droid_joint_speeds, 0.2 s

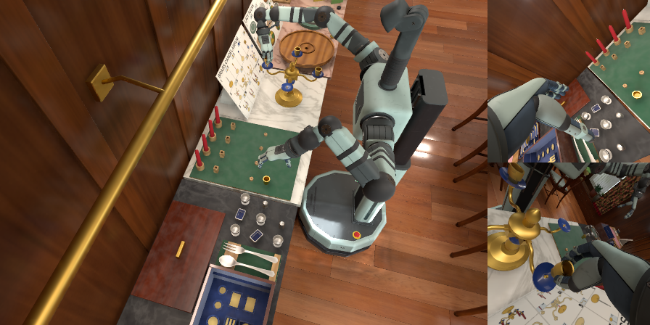R joints 119 30 19 47 -10 -95 -115, 550 -318 245, 0 0 -100, -40 92 0, 24, tips 12 20 104, 20 56 105, 5 57 105, -8 36 47. L joints 170 70 47 115 83 -11 -50, 424 368 355, 0 0 -100, -100 -1 0, 81, tips 13 10 103, 18 -89 104, 3 -89 105, -11 -90 102. Torso joints 717. Base. Camera 388 1034 1344, 12 -55 -83, -98 -19 -2

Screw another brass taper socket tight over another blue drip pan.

[-0.13, 0.04, 0.01, -0.18, -0.03, -0.09, -0.06, 0.89, 0.000, 0.000, 0.000, 0.000, 0.000, 0.000, 0.000, 0.000, 0.000, 0.000, 0.000, 0.000, 0.01, 0.00, 0.00, 0.01, 0.01, 0.00, 0.00, 0.00, 0.000, 0.000, 0.000, 0.000, 0.000, 0.000, 0.000, 0.000, 0.000, 0.000, 0.000, 0.000, 0.000, 0.000, 0.000, 0.00]
